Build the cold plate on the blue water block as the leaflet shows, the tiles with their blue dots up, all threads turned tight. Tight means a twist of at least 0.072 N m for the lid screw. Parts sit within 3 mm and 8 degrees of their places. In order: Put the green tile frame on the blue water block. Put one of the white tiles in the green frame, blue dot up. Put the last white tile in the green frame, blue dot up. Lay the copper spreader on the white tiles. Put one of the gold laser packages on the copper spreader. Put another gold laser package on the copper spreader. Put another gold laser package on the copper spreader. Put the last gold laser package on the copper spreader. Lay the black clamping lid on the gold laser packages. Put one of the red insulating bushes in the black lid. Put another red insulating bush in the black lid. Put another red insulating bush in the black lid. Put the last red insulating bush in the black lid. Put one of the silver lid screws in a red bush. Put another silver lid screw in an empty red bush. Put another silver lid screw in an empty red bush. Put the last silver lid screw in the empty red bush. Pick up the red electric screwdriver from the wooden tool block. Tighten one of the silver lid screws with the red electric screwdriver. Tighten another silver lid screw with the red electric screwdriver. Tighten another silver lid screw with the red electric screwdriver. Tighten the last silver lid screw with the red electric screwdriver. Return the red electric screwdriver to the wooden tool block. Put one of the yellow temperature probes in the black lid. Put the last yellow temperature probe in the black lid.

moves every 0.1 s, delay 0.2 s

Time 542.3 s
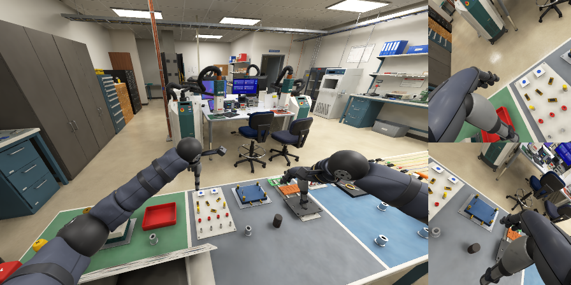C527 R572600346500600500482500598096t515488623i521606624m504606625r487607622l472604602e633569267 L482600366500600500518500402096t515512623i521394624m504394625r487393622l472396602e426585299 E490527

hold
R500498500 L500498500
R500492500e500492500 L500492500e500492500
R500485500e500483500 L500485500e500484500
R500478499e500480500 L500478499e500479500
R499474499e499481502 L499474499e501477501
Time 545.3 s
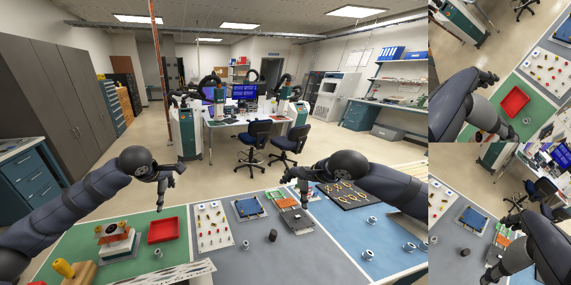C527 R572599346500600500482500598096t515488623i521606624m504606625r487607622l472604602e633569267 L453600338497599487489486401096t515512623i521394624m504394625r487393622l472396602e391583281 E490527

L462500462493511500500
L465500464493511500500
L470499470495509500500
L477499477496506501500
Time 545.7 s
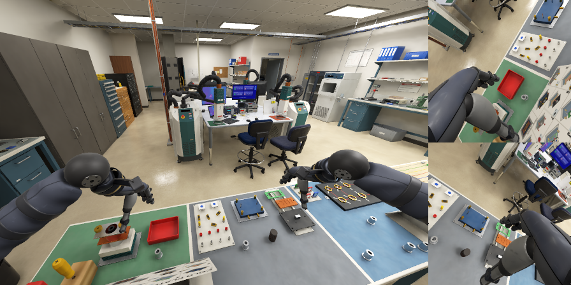C527 R572599346500600500482500598096t515488623i521606624m504606625r487607622l472604602e634569267 L437600321493597478473477406096t515512623i521394624m504394625r487393622l472396602e377583264 E490527

L487500487
L496500497499501500500
hold
hold
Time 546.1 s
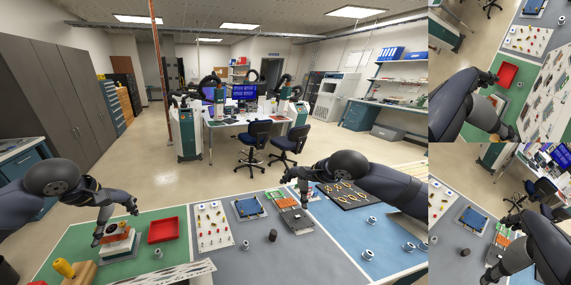C527 R572599346500600500482500598096t515488623i521606624m504606625r487607622l472604602e634569267 L431600315491597476468474409096t515512623i521394624m504394625r487393622l472396602e373581257 E490527

hold
B500500497
B500500491
B500500484
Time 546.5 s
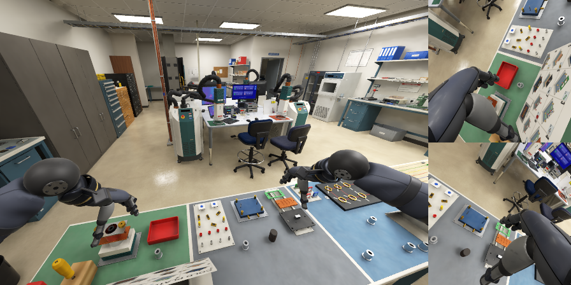C527 R572599346500600500482500598096t515488623i521606624m504606625r487607622l472604602e633569267 L431600315491597476468474409096t515512623i521394624m504394625r487393622l472396602e373581257 E490527

L501500500 B500500477
R502500500 B500500471
B500500465
R501500499 L501500500 B500500460
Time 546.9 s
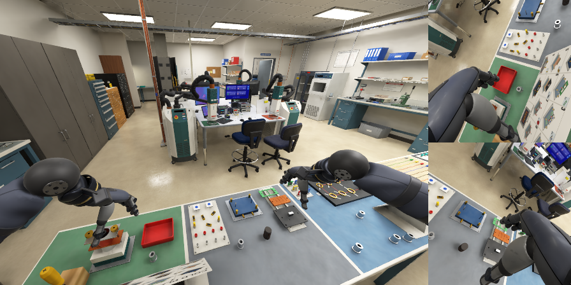C527 R572599346500600500482500598096t515488623i521606624m504606625r487607622l472604602e634569267 L431600315491597476468474409096t515512623i521394624m504394625r487393622l472396602e373581257 E490527

B500500454
B500500449
B500500444
L501499500 B500500439
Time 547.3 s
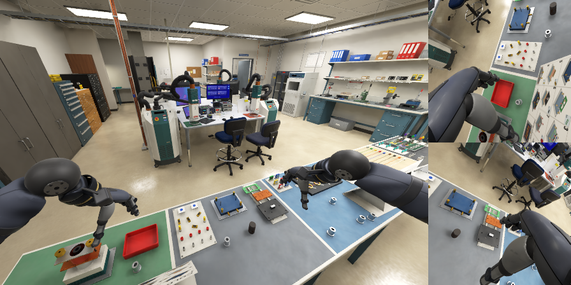C527 R572599346500600500482500598096t515488623i521606624m504606625r487607622l472604602e634568266 L431600315491597476468474409096t515512623i521394624m504394625r487393622l472396602e373581257 E490527

R501500499 B500500434
B500500431
B500500428
B500500424
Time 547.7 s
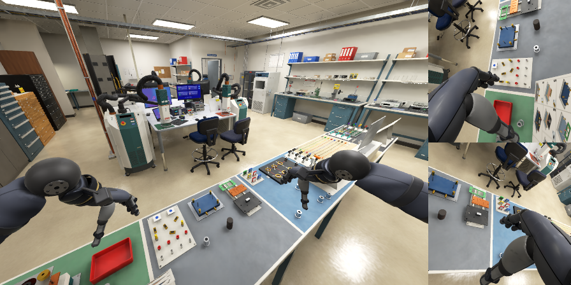C527 R573599345500600500482500598096t515488623i521606624m504606625r487607622l472604602e634568266 L431600315491597476468474409096t515512623i521394624m504394625r487393622l472396602e373581257 E490527

B500500421
R501500500 L501500500 B500500420
B500500418
B500500416
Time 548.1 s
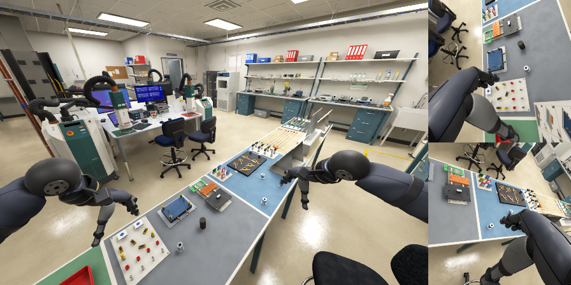C527 R573599345500600500482500598096t515488623i521606624m504606625r487607622l472604602e634567266 L431600315491597476468474409096t515512623i521394624m504394625r487393622l472396602e373581257 E490527

R500499499 B500500416
B500500416
B500500416
B500500416
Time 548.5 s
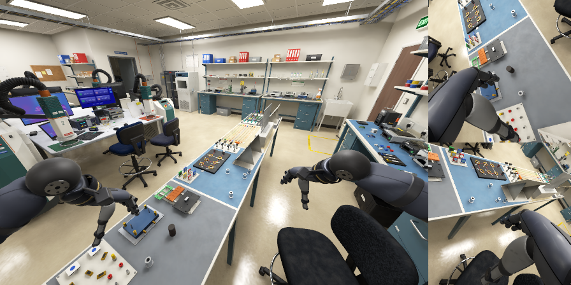C527 R573599345500600500482500598096t515488623i521606624m504606625r487607622l472604602e634567266 L431600315491597476468474409096t515512623i521394624m504394625r487393622l472396602e373581258 E490527

B500500418
B500500420
B500500422
B500500425
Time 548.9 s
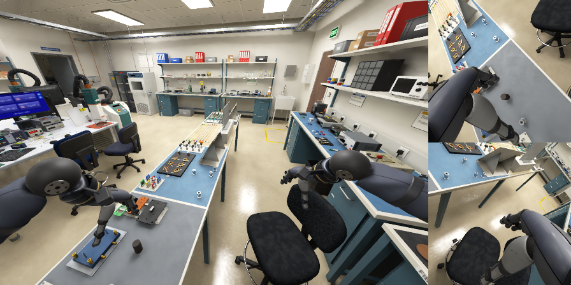C527 R573599345500600500482500598096t515488623i521606624m504606625r487607622l472604602e634567266 L431600315491597476468474409096t515512623i521394624m504394625r487393622l472396602e373581258 E490527

B500500428
B500500432
B500500436
L499500499 B500500441
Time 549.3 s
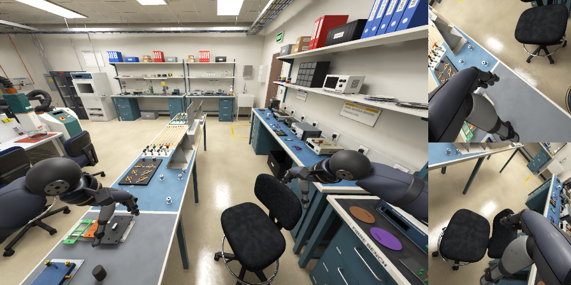C527 R573599345500600500482500598096t515488623i521606624m504606625r487607622l472604602e634567266 L431600315491597476468474409096t515512623i521394624m504394625r487393622l472396602e373581258 E490527

R499500500 B500500446
B500500451
B500500456
B500500461
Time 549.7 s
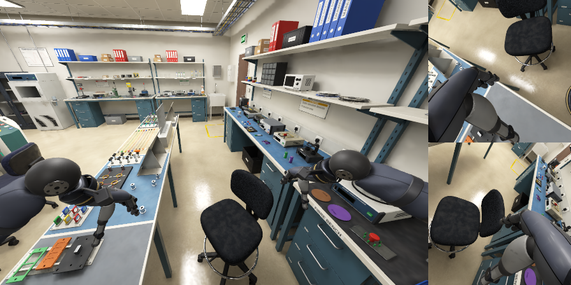C527 R572599346500600500482500598096t515488623i521606624m504606625r487607622l472604602e634568266 L431600315491597476468474409096t515512623i521394624m504394625r487393622l472396602e373581257 E490527

B500500467
R499500500 B500500474
L499500499 B500500481
B500500487
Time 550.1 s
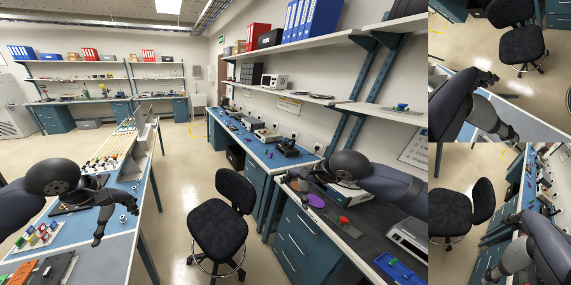C527 R572599346500600500482500598096t515488623i521606624m504606625r487607622l472604602e633568266 L431600315491597476468474409096t515512623i521394624m504394625r487393622l472396602e373581257 E490527

R498499500 L498500500 B500500493
B501500499
B502500506
B505500514
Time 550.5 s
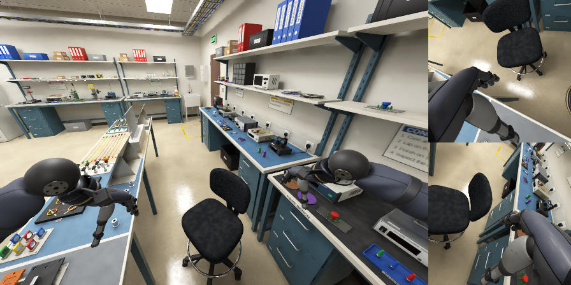C527 R572599346500600500482500598096t515488623i521606624m504606625r487607622l472604602e633569267 L431600315491597476468474409096t515512623i521394624m504394625r487393622l472396602e373581257 E490527

B508500522
B510500529
R498501502 L498501501 B512500536
B515501543
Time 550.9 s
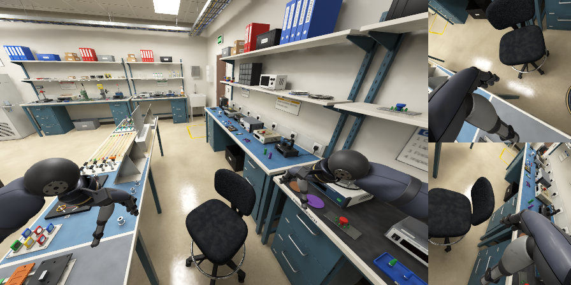C527 R572599346500600500482500598096t515488623i521606624m504606625r487607622l472604602e633569267 L431600315491597476468474409096t515512623i521394624m504394625r487393622l472396602e372581257 E490527

L499500499 B517501548
B519501553
L499500500 B521501558
B523501564
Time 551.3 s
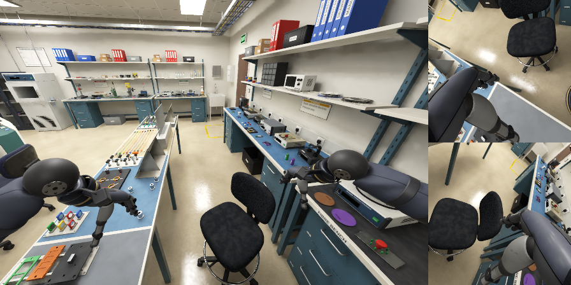C527 R572599346500600500482500598096t515488623i521606624m504606625r487607622l472604602e633570267 L431600315491597476468474409096t515512623i521394624m504394625r487393622l472396602e372581257 E490527

B525502568
R498499501 B526502573
B527502575
B528502577
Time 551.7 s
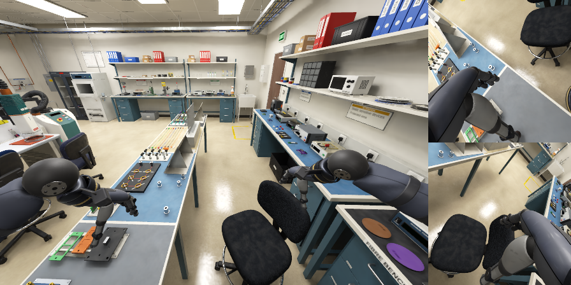C527 R572599346500600500482500598096t515488623i521606624m504606625r487607622l472604602e633570268 L431600315491597476468474409096t515512623i521394624m504394625r487393622l472396602e372581257 E490527

L499500499 B529502579
B529502582
R499500499 B530503583
B530503583
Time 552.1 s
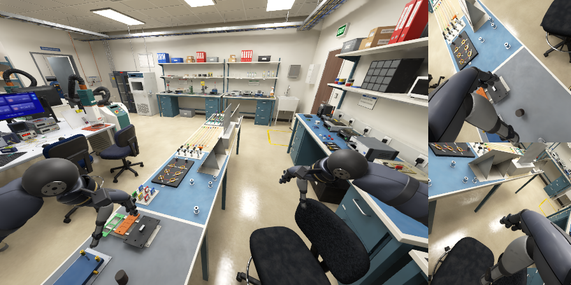C527 R572599346500600500482500598096t515488623i521606624m504606625r487607622l472604602e633570268 L430600315491597476468474409096t515512623i521394624m504394625r487393622l472396602e372581256 E490527

B530503581
B529503580
B529503579
B528502576
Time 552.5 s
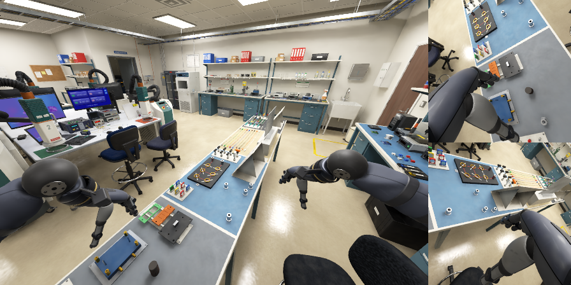C527 R572599346500600500482500598096t515488623i521606624m504606625r487607622l472604602e633570267 L431600315491597476468474409096t515512623i521394624m504394625r487393622l472396602e372581256 E490527

B527502573
B526502572
B524502568
B522502563
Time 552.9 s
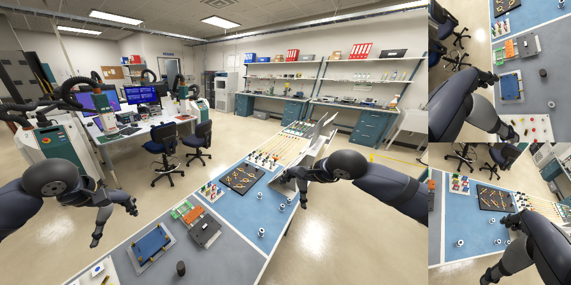C527 R572599346500600500482500598096t515488623i521606624m504606625r487607622l472604602e633570268 L430600315491597476468474409096t515512623i521394624m504394625r487393622l472396602e372581256 E490527

B521502558
B519502552
R501500499 B517502546
B515501541
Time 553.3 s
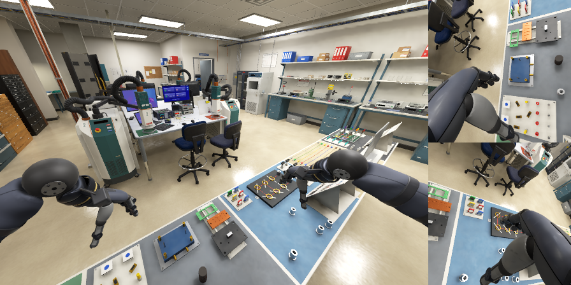C527 R572599346500600500482500598096t515488623i521606624m504606625r487607622l472604602e633570268 L431600315492597476468474409096t515512623i521394624m504394625r487393622l472396602e373581256 E490527

B512501534
R501499499 L501499499 B509501528
L502499499 B507501522
R501499498 B505501515
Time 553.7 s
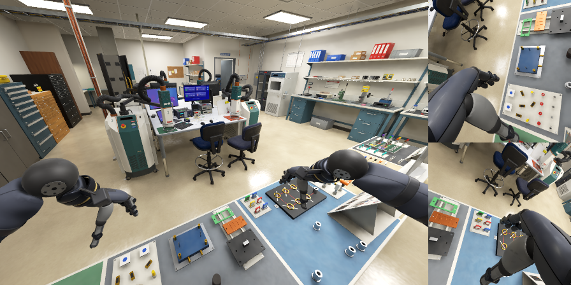C527 R572599346500600500482500598096t515488623i521606624m504606625r487607622l472604602e633570267 L431600315492597476468474409096t515512623i521394624m504394625r487393622l472396602e373581256 E490527

R502500499 L501500500 B502501508
hold
hold
hold
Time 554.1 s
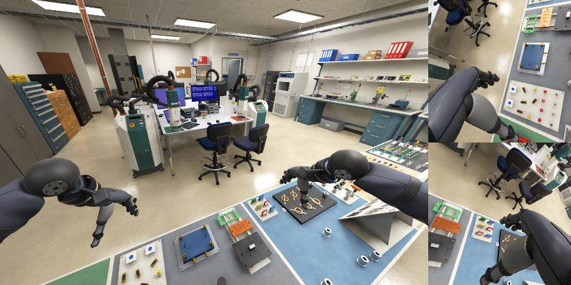C527 R572599346500600500482500598096t515488623i521606624m504606625r487607622l472604602e634569267 L431600315491597476468474409096t515512623i521394624m504394625r487393622l472396602e373581257 E490527

hold
R499500500
hold
hold
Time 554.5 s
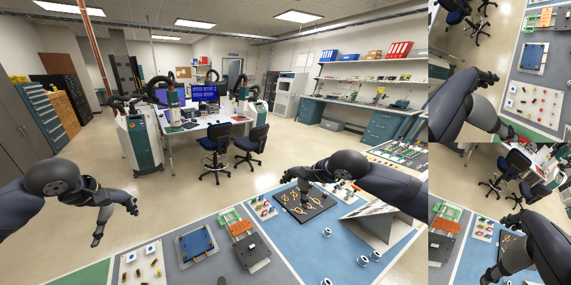C527 R572599346500600500482500598096t515488623i521606624m504606625r487607622l472604602e634569267 L431600315491597476468474409096t515512623i521394624m504394625r487393622l472396602e373581257 E490527

hold
B500500500 E501504
E508524
E517554
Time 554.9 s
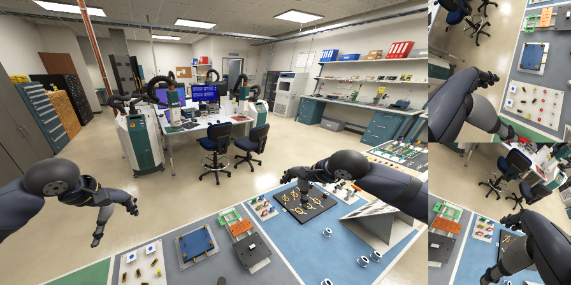C527 R572599346500600500482500598096t515488623i521606624m504606625r487607622l472604602e633569267 L431600315491597476468474409096t515512623i521394624m504394625r487393622l472396602e373581257 E490527

E527584
E532601
E531597
E523572
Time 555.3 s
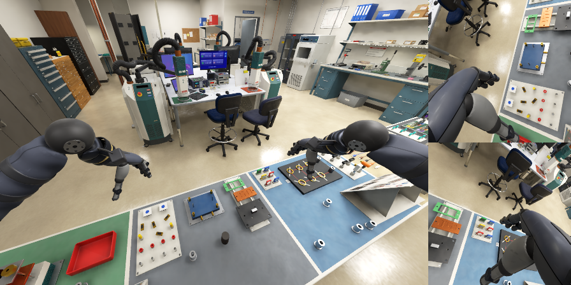C544 R584593341500600500492500600096t515488623i521606624m504606625r487607622l472604602e637562256 L440593324489597477459474413096t515512623i521394624m504394625r487393622l472396602e376575272 E495544

hold
hold
hold
hold
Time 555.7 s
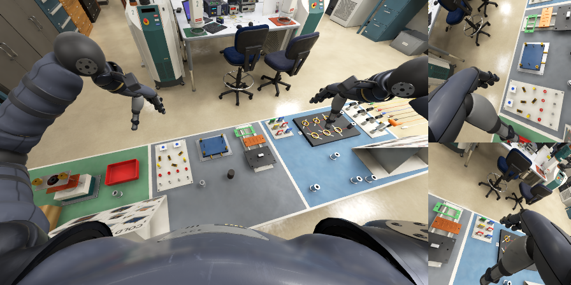C558 R592588337500600500500500600096t515488623i521606624m504606625r487607622l472604602e638558248 L448589332487597478452474416096t515512623i521394624m504394625r487393622l472396602e380570285 E500558

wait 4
Ri501500500r500492501l500499501
Ri502500500m501500500r500462496l502480507
Rm502500500r502437471l505448499
Ri502500500m502500500r502445450l507437472
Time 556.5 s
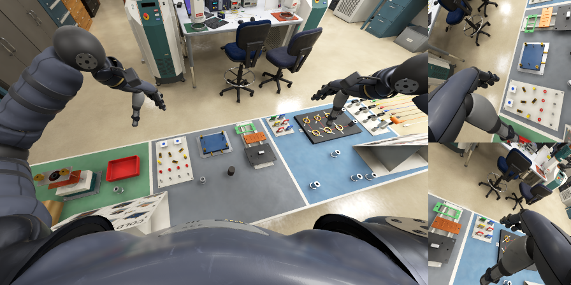C558 R592588337500600500500500600096t515488623i522605624m504606625r487595623l472600604e638558248 L448589332487597478452474416096t515512623i521394624m504394625r487393622l472396602e380570286 E500559

Rr502471450l505456452
Rr501494474l502485459
Rl500500480
Rr501500498
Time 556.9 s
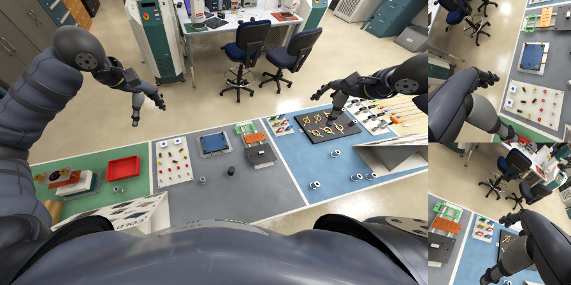C558 R592588337500600500500500600096t515488623i524605624m506606625r489540570l478538565e638558248 L448589332487597478452474416096t515512623i521394624m504394625r487393622l472396602e380570286 E500559

Rl501500498
R497501500500500502500r500500498
R492502501500500505500r500500498
R487503502499500509500
R482503503499500513500e500503501
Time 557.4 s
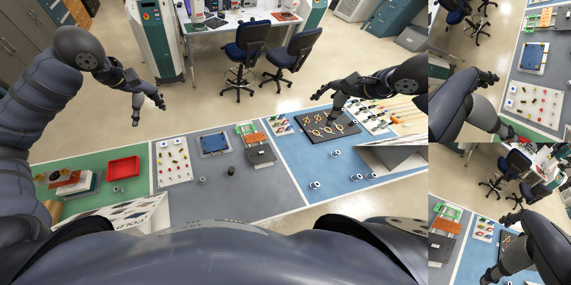C558 R591589337498600500500500600096t515488623i524605624m506606625r490540568l479539560e638558248 L448589332487597478452474416096t515512623i521394624m504394625r487393622l472396602e380570286 E500559

R477503504499501517500e500501501
R472501504498502521500e499504503
R468499504497502525500e498507504
R466496506496503529500e498507505
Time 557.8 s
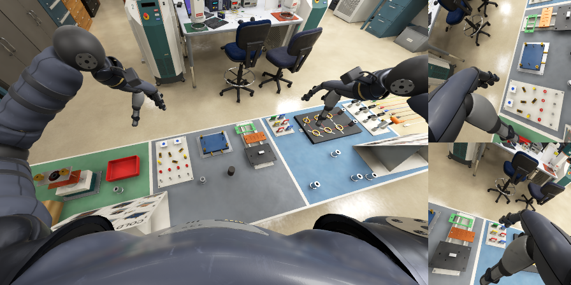C558 R582590338476597498501502600096t515488623i524605624m506606625r490540567l479539560e638560249 L448588332487597478452474416096t515512623i521394624m504394625r487393622l472396602e380570286 E500559

R465492507495505532500e498508505
R465487510494507535500e497510506
R467482512492509539500e496510507
R471477515490511542500e496510507
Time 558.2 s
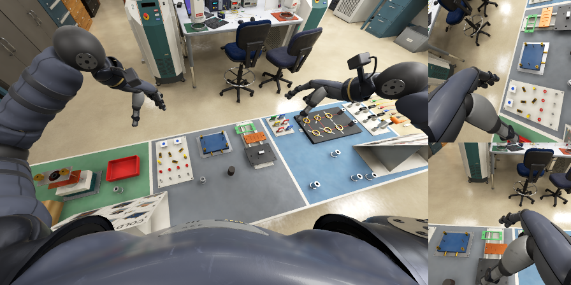C558 R565586341436577495504510599096t515488623i524605624m506606625r490540567l479539560e637564252 L448588332487597478452474416096t515512623i521394624m504394625r487393622l472396602e380570286 E500559

R478474520488513544500e496511507
R487472526486515545500e495512509
R498474531483517547500e495512508
R508478536481519549500e494513509
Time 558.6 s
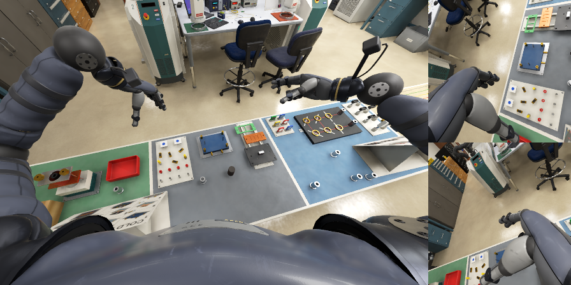C558 R552574349403523502509530595096t515488623i524605624m506606625r490540567l479539560e635569255 L448589332487597478452474416096t515512623i521394624m504394625r487393622l472396602e380570286 E500559

R519487541478522549500e494513509
R530499544475524549500e493513510
R539513544474525549500
R545530542472527548500e492513511
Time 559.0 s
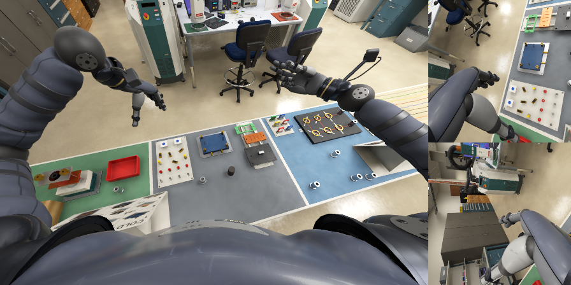C558 R558564367416458535501562578096t515488623i524605624m506606625r490540567l479539560e632575260 L448589332487597478452474416096t515512623i521394624m504394625r487393622l472396602e380570286 E500559

R547549537470529547500e492512511
R547567529467531547500
R541577519467532546500
R530583509466532548500e487512517
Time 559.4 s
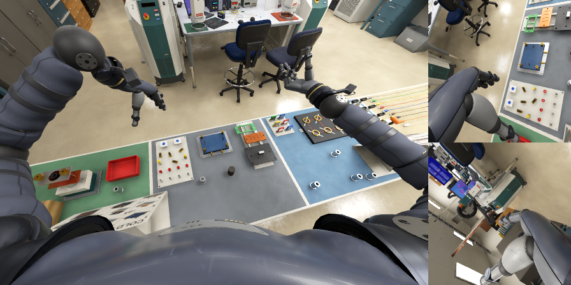C558 R581579386481444581474582551096t515488623i524605624m506606625r490540567l479539560e628581264 L448588332487597478452474416096t515512623i521394624m504394625r487393622l472396602e380570286 E500559

R515578502469531550500e486508521
R500563501476528549500e486506522
R488547502482525546500e485506522
R481535502486523542500e485504521
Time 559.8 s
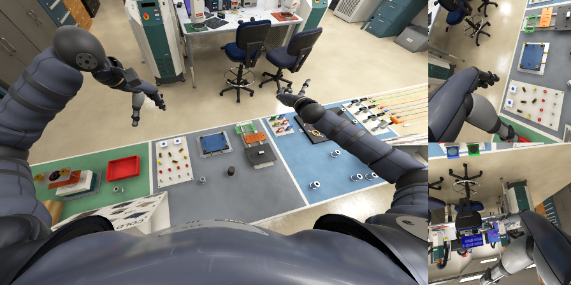C558 R594616390547498588435567536096t515488623i524605624m506606625r490540567l479539560e622586273 L448589332487597478452474416096t515512623i521394624m504394625r487393622l472396602e380570286 E500559

R477527503488523539500e485502521
R475523503489523537500e485501521
R472519502489522535500e486499520
R471515502489521532500e486498518
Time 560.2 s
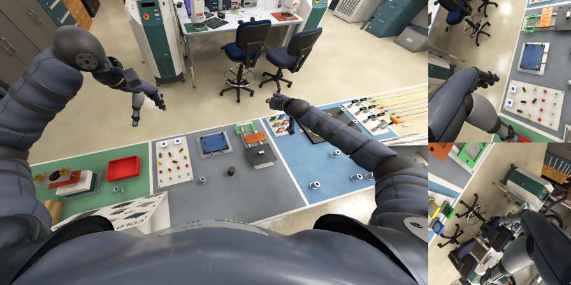C558 R586633391559550563420529553096t515488623i524605624m506606625r490540567l479539560e615587282 L448589332487597478452474416096t515512623i521394624m504394625r487393622l472396602e380570286 E500559

R472512502490521529500e486498517
R473510501490520527500e487498516
R473507501490519524500e487497515
R474504501491518522500e488496514
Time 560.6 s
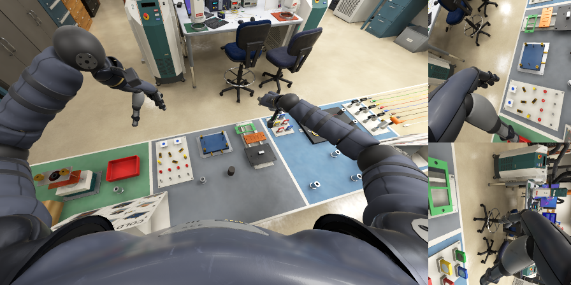C558 R573641390544583536434503575096t515488623i524605624m506606625r490540567l479539560e609587290 L448589332487597478452474416096t515512623i521394624m504394625r487393622l472396602e380570286 E500559

R477503501492517519500e489496512
R480501501492516517500e490497511
R481500501493514515500e491497510
R484499501494512512500e492497508
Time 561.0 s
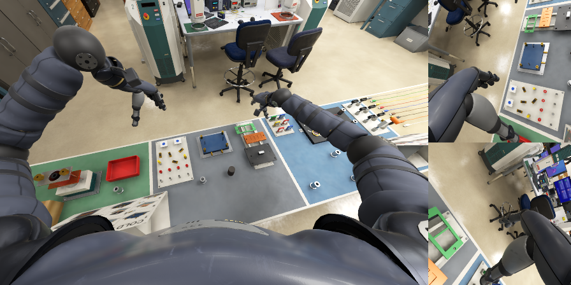C558 R561643390521597514456496590096t515488623i524605624m506606625r490540567l479539560e604585295 L448589332487597478452474416096t515512623i521394624m504394625r487393622l472396602e380570286 E500559

R486499501495510510500e493497507
R489499501496508508500e494497506
R491499500497506506500e496498504
R494498500498505504500e497498503
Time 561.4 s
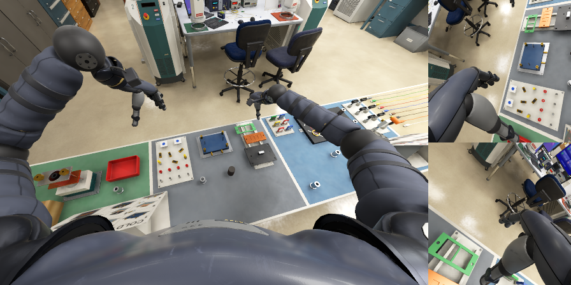C558 R554643390505600503474498596096t515488623i524605624m506606625r490540567l479539560e601584299 L448588332487597478452474416096t515512623i521394624m504394625r487393622l472396602e380570286 E500559

R497499500
hold
R500501500499500500500
hold
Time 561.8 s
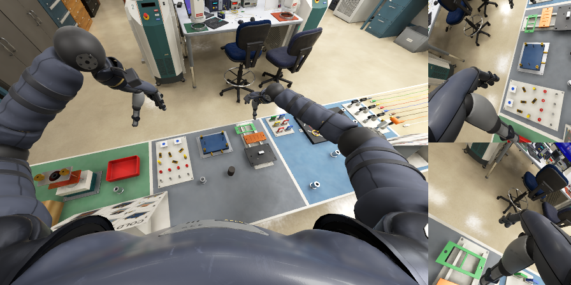C558 R551643390500600500479500598096t515488623i524605624m506606625r490540567l479539560e600583299 L448589332487597478452474416096t515512623i521394624m504394625r487393622l472396602e380570286 E500559

hold
hold
Li499500500m500508500r500502501
Li497500500m500530494r500525500l501510505
Li495500500m501553474r501555484l504540505
